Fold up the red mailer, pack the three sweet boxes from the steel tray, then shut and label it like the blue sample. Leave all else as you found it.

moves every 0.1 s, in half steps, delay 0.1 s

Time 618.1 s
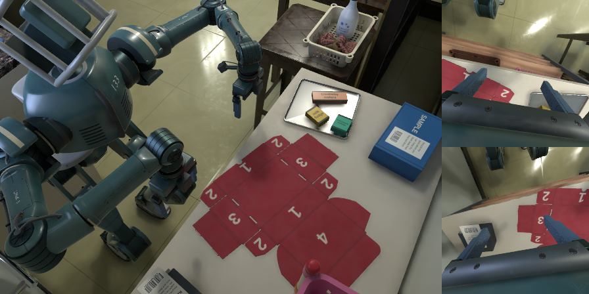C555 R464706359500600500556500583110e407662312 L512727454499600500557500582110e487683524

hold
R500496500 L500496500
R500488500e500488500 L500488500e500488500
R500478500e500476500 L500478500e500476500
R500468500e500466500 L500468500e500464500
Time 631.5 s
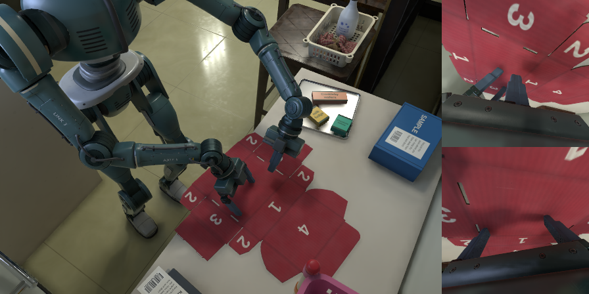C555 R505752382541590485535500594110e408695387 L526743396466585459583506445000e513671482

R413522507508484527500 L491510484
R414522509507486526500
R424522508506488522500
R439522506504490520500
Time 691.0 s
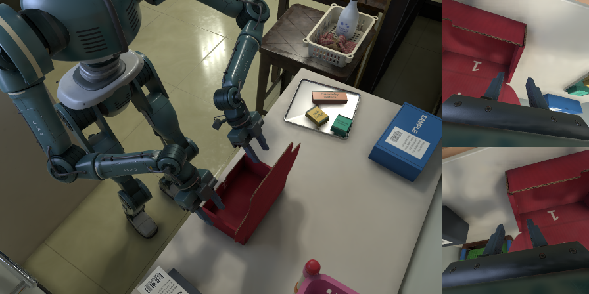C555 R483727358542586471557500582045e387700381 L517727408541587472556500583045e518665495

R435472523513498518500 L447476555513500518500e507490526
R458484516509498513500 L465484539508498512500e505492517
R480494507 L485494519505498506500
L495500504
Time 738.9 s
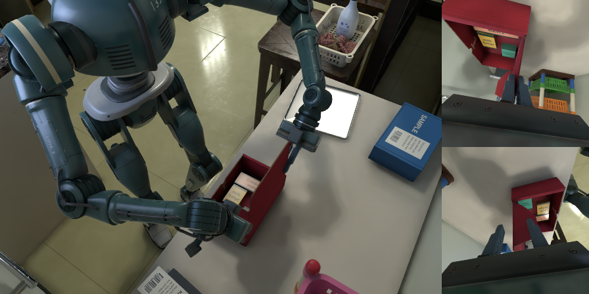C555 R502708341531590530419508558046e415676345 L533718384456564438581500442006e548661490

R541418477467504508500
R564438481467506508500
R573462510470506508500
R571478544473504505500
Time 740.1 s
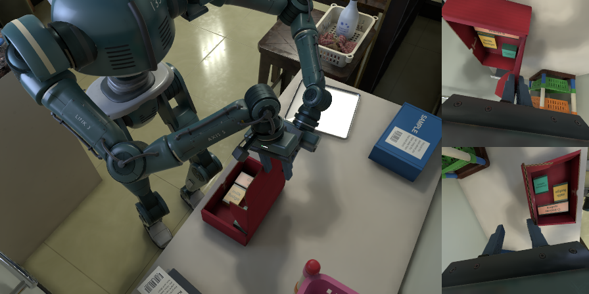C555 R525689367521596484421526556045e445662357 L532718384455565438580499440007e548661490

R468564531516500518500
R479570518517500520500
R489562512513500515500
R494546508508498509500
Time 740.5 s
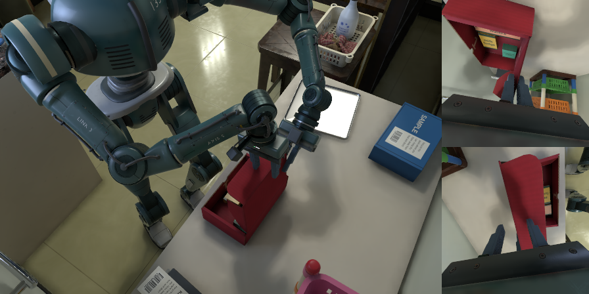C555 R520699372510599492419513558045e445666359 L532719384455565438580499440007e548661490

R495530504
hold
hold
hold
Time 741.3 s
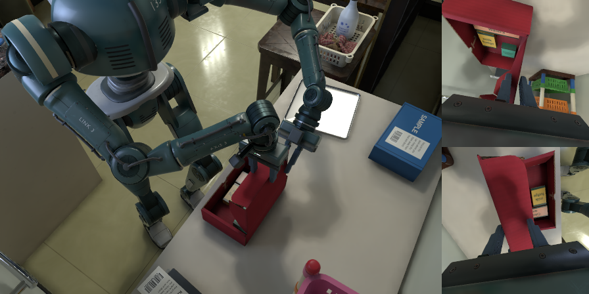C555 R519705373506600495418508557046e445668360 L533718384456565438581500442026e548661490

hold
hold
hold
hold
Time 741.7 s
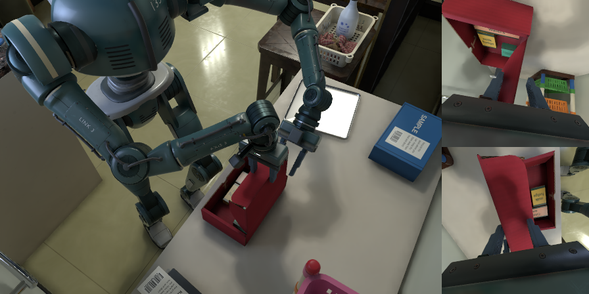C555 R519705373506600495418507557046e445668360 L532718384456565438581500442046e548661490

hold
L502498506503500495500
L506494516505498485500
L511492528513498478500e513460512
L515492535523498477500
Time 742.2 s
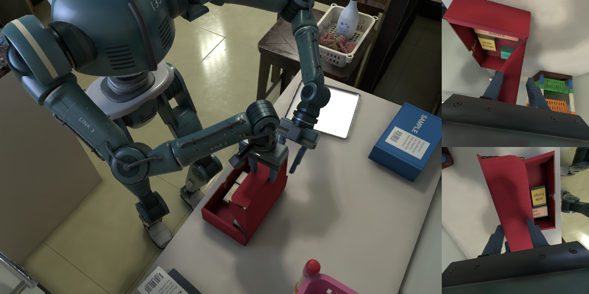C555 R519705373506600495418507557046e445668360 L533717387462572441581495442046e550656492

L520492535528498478500
L523494533530498479500
L534502529532498482500
L543518521533498487500
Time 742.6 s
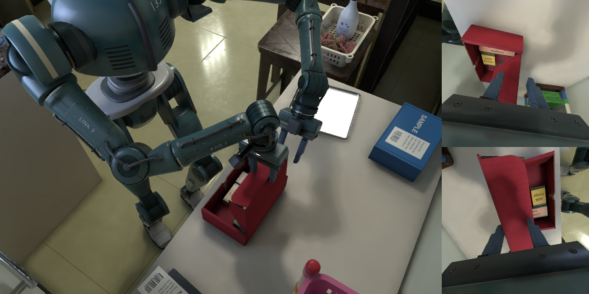C555 R519705373506600495418507557046e445668360 L539716394475588459581495442046e552650490

L547536499526500499500
L544554472513500512500
R493508504 L534564451503498524500
R479516513 L525566441495498531500
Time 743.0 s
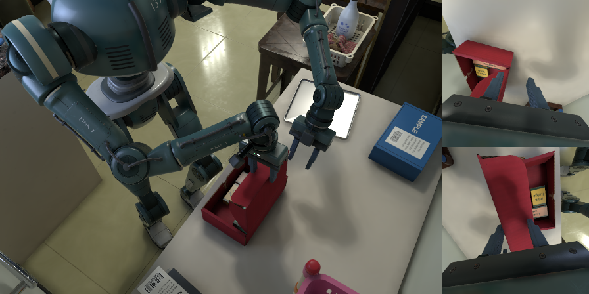C555 R518705374506600495418508557046e444668360 L548727390469590469582509443046e551655478

R468526521499500496500 L503564436491498532500
R463532525496500493500 L474562437490496531500
R463538525494500490500 L454558442490494528500
R466540522490500485500 L450554446490494528500
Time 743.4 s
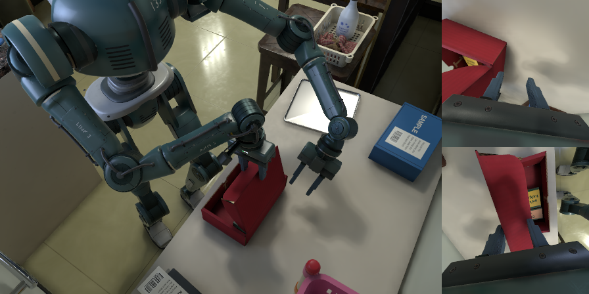C555 R511710379511599492419514557047e437676359 L544740377450578462579524443046e543668461

R468544521486500481500 L456540462492494521500
R471548518482500476500 L465522488495496510500
R475548514479500473500 L481506503e505502514
R478550511478500472500 L494502505
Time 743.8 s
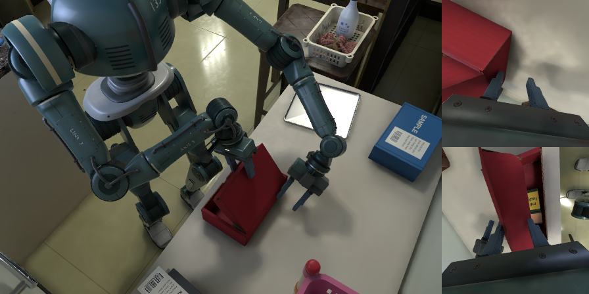C555 R505718383529593480424536554048e426684358 L537745372444571458578529445046e539673457

R481552509478500472500
R486554505478500472500 L497502503
R491550502479500473500
R494544500482500476500
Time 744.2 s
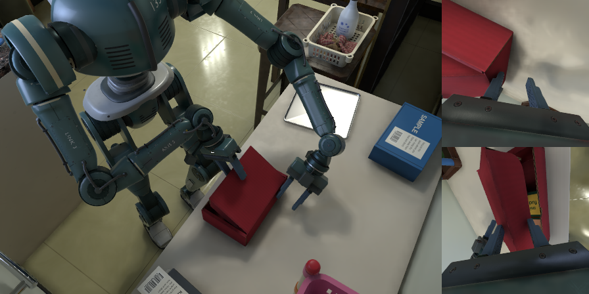C555 R501728386548581466434559547048e416690359 L537745372444571457578528445045e539673457

R496532498487500482500
R499518496
hold
hold
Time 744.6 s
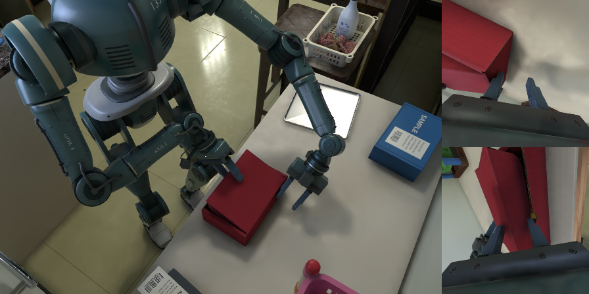C555 R500732386555574461440567543047e412692360 L537745372444571457578528445045e539673457

R497502497505500509507
R493500501513500518500
R488498505517500525500
R485494508521500530500
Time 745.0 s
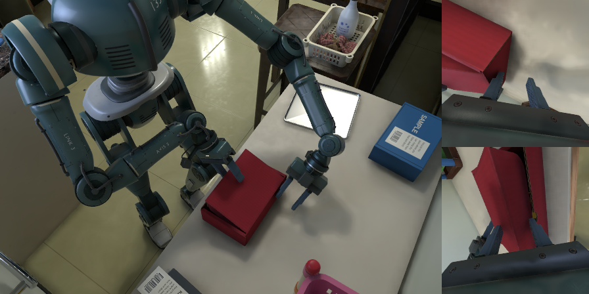C555 R499731387546582467433557548055e414691360 L536745373444571458578529445046e539673457

R484492509522500531500
R485494510522500531497
R487496509522500531500e526488499
R487500509524500530500e524488500
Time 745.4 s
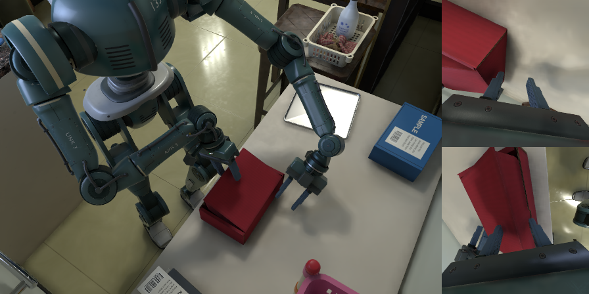C555 R496730389525595482422531555052e419689360 L536745373444571458578529445046e539673457

R488512508520500525500
R488524508516500521500
R491530505510500515500
R495530504506502510500
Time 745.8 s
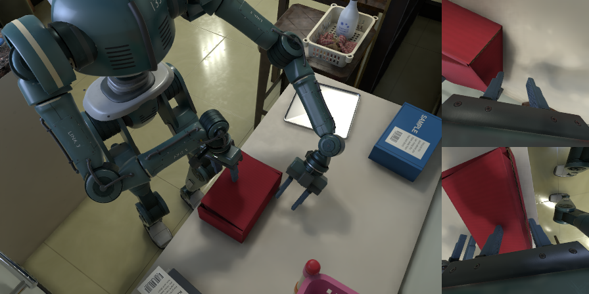C555 R494733390510599493419512557052e422689361 L536745373444571458578529445046e539673457

R497528503504502505503
R498522501501500502500
R499512498
R502504499
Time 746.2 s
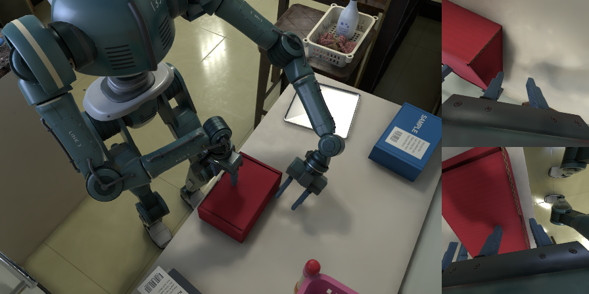C555 R493738391507600495419509558055e422690362 L536745373444571458578529445046e539673457

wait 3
Re504490489
Re510474472
Re516460464
Re519454462
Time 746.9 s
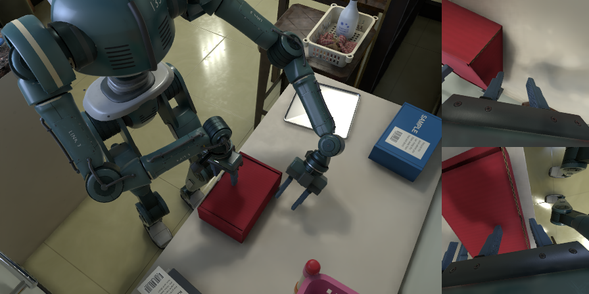C555 R493738391508600495419509558055e424685357 L536745373444571458578529444046e539673457

R500502497e521450463
Re520452469
hold
R500502497
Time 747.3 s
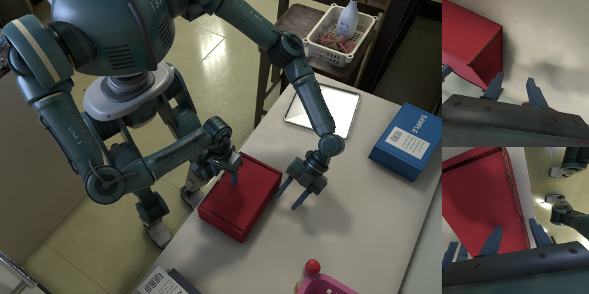C555 R493738391507600495418509557055e427677352 L536745373444571458578529445046e539673457

hold
hold
R500480497500500500489 L509488492
R498454494499502498500e504478483 L519470486
R484436479493504495500 L516444488
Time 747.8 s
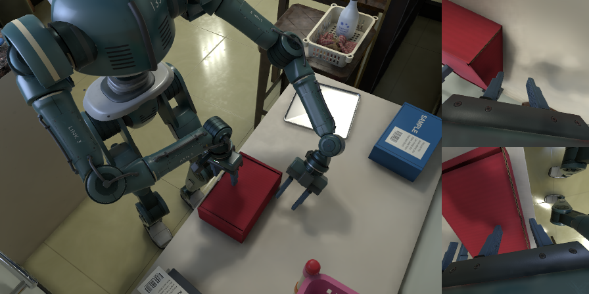C555 R493735391508600495419509557050e428674350 L538744372444571458578529444046e539672456

R466434461485506492500 L507428502
R450444443479506489500 L500432530499500490500
R439456431474508486500 L495448558500498479500e545454596
R434464425470510484500 L492460579500498473500e538448610
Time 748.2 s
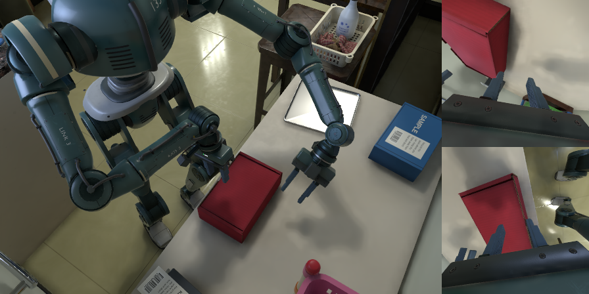C555 R485722381515597483422522559044e418668340 L539730375448574458580524445046e547664469

R430468420470510484500 L489466590499498472500e527448612
R427476417470510484500 L487470594499498469500
R427484417470510481500 L487472594499498469500
R427496417470512481500 L487470594499498469500
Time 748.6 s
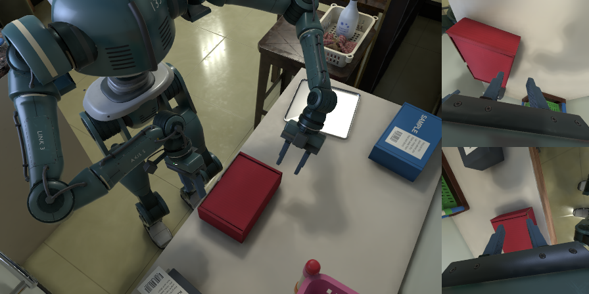C555 R470715363525588460432545557044e399663333 L537723394468584457585505447046e551653493

R426508419470512484500 L488470593499500469500
R427518420470510484500 L489470590499500469500
R427526420469510482500e409486508 L489472587499498469500
R430530423470510484500 L490478570500498476500
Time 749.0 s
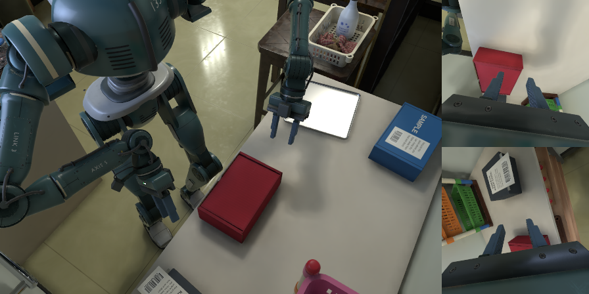C555 R454718345532573440444566550044e377660333 L535716415489589456584484448046e546643513

R432530426471510483500 L494484551500500484500
R444526440477508486500 L498494525501500492500
R460518458484504490500
R480510477492502497500 L500502500
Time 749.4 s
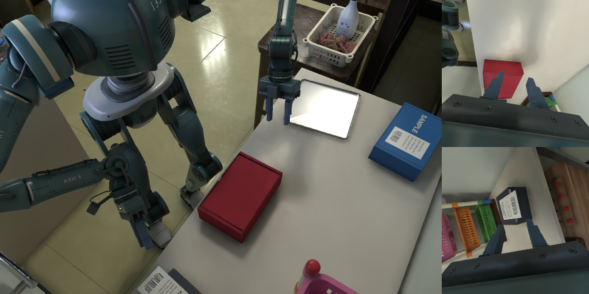C555 R441724331535556425456580540044e365659336 L533713424500589455582475449046e543640519

R493502492
hold
hold
R507508486
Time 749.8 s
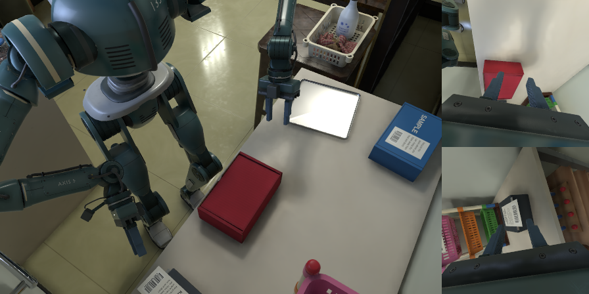C555 R440724329535554424457582538044e364659336 L533713424499590456582475449046e544640519

R513518472
R518526463
R519528462499500498500
R516524464e519504494
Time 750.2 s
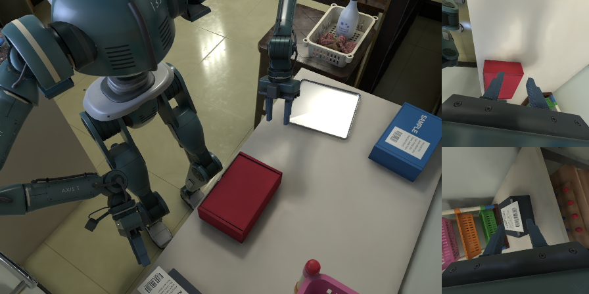C555 R443729322536554424457582538044e367660336 L533713424499590456582475449046e544640519

R513520470
R512518474
R508514479
R505508488
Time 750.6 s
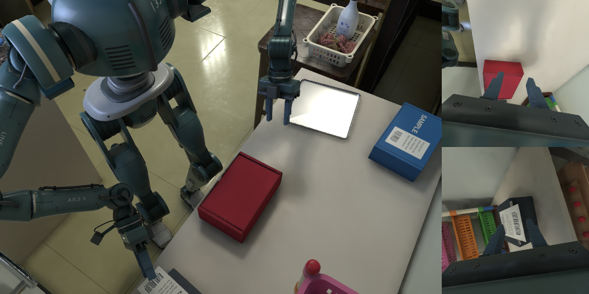C555 R446733316536554424457582538044e369661335 L533713424499590456582475449046e544640519

hold
R500500500
hold
R498500501500500500460
R500500500500500500460
R500500500500500500460
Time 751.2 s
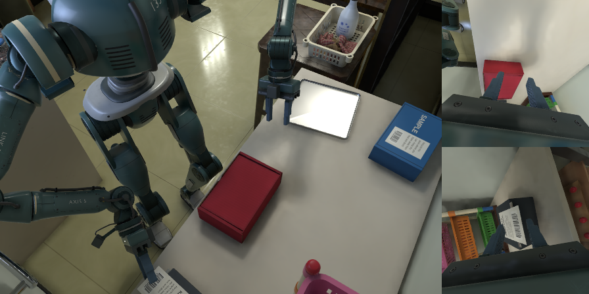C555 R446734316536554424457582538044e370661335 L533713424499590456582475449046e544640519

R500500500500500500466
hold
hold
hold
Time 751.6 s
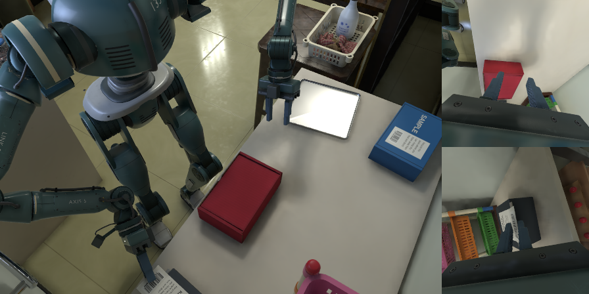C555 R446734316536554423457582537005e370661335 L533713424499590456582475449046e544640519

hold
hold
hold
R497496503 L500500500500500500460
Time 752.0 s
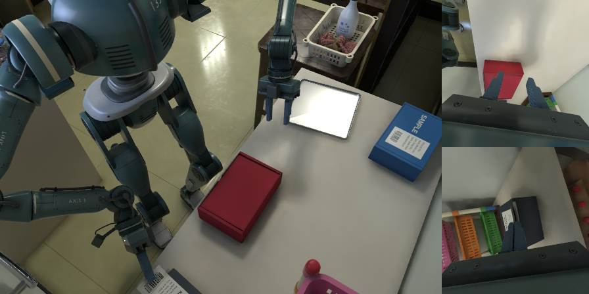C555 R447732315537552423459584536000e369661335 L533713424499590455582475449046e544640519

R499478498 L500500500500500500460
R499458496 L500498500500500500460
R499448496 L500498500500500500464
R502438499
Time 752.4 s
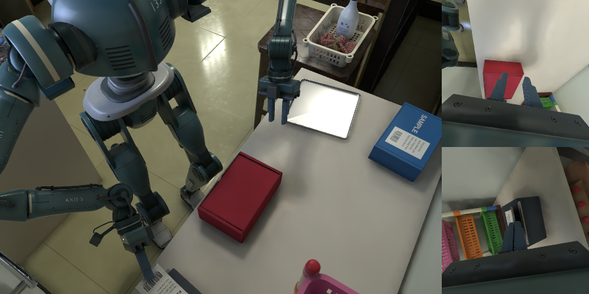C555 R446726315536553423457582537000e366656334 L533713424499590455582475449023e543640519

R501430507e483466496
R500424521e486468496
R506426534e498476494
R533450553500498500500
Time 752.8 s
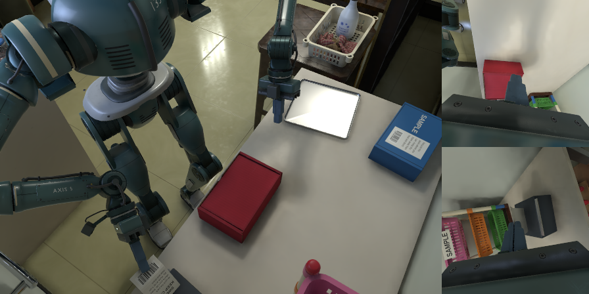C555 R446711318536554424457582538000e364650333 L533713424499590456582475449000e544640519

R561478569500496500500
R573498577500494500500
R576506580500494500500
R576508580500494500500e609546503
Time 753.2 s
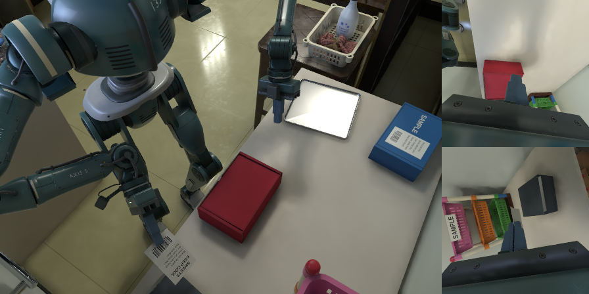C555 R457706331538554425456582537000e376656331 L533713424499590456582475449000e544640519

R576508580500494500500e610542513
R576506580500494500500e608542522
R573506580500494500500e603540532 L499502498
R576506580500494500500e599536540 L491504481500502503500
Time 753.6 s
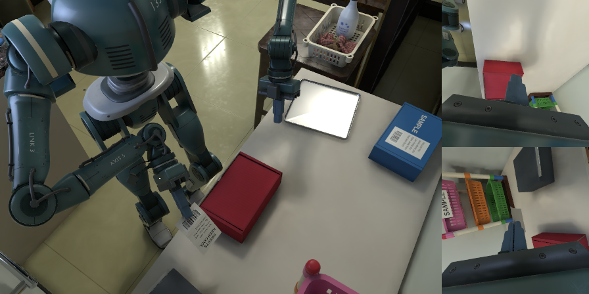C555 R475708350541554427454582534000e405668336 L533713424499590456582475449000e544640519

R574506578500494500500e595530547 L481508458498502507500
R573510577500494500500 L470514433498502510500
R569514572500494500500 L461518417498502513500
R546530550 L456520408498502515500
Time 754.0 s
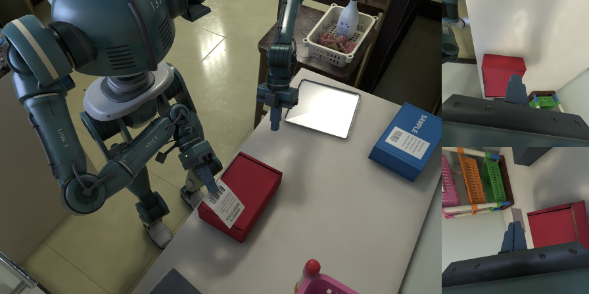C555 R489709366544554428453582533000e420673344 L530715415495589455583479448000e547645511

R521548524500496500500 L455520406496502517500e516540409
R498554513 L456520408498502515500
R486548512 L456518408496502514500
R481544512 L456518408496502514500
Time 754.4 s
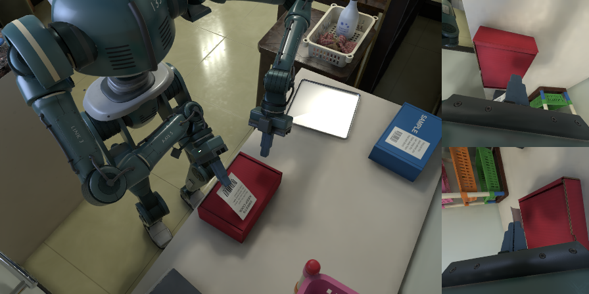C555 R494719374545554429452582531000e425679352 L519720392482587453584488447000e551656486

R481540512 L456520408498502515500
R482538510e494512508 L458520407498502515500
R488534508 L459522411496502514500
R491532505 L469530431496502511500
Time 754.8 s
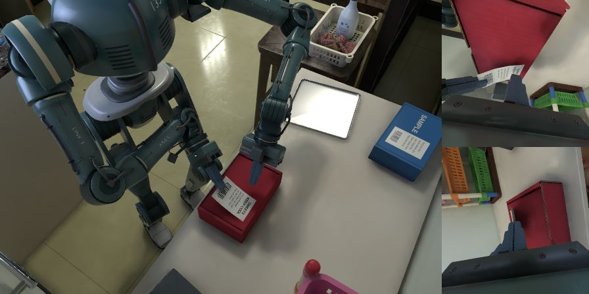C555 R491727376546554429452582531000e424682354 L511724374473584452584496446000e548662471

R491528505 L480538456498502507500
R495516504 L491538481
L499536496498500501500
L501534502
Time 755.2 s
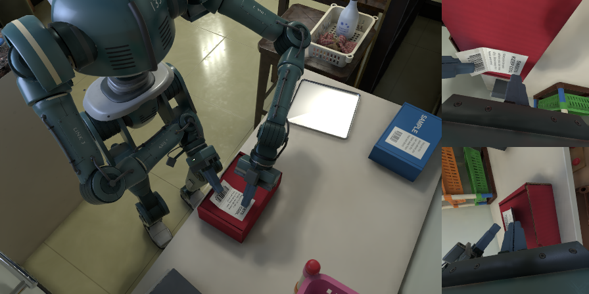C555 R489732377546554429452582531000e423684356 L506732364468581451583500445000e543669461

L501530502
L500518500
hold
hold
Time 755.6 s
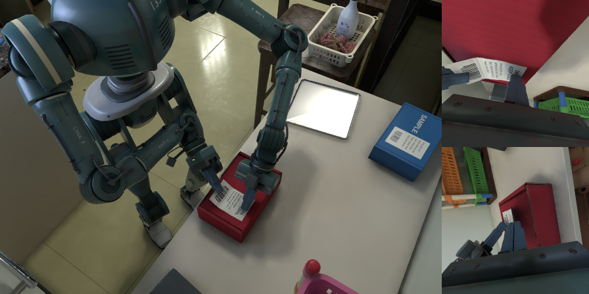C555 R489732377545554429452582531000e423684356 L506735364467580450583500445000e542670461

R498502501500500500514
hold
hold
hold
